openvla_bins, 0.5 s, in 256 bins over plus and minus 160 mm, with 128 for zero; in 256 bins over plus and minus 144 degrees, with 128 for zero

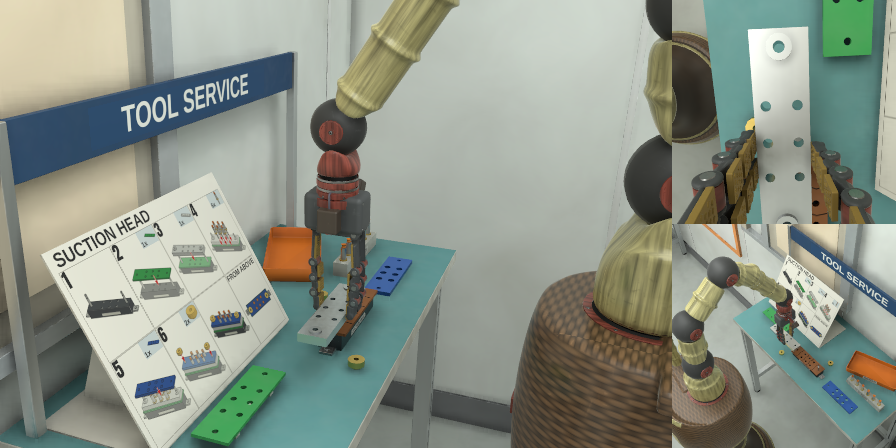R 0 119 1121, -1 94 35, -94 -13 32, 45. Base. Camera 605, 3 -94 -34

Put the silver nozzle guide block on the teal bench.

112 206 75 128 128 128 73 128 128 128
